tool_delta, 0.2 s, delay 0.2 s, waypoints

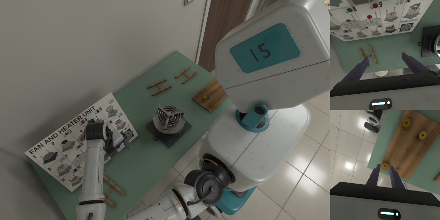R 410 935 739, 0 100 0, -86 0 50, 35. L -217 810 253, 0 100 0, 70 0 71, 124. Camera 1809, 0 85 52, 100 0 0

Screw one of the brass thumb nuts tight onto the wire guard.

R500500511499500501500 L500500500500500500500
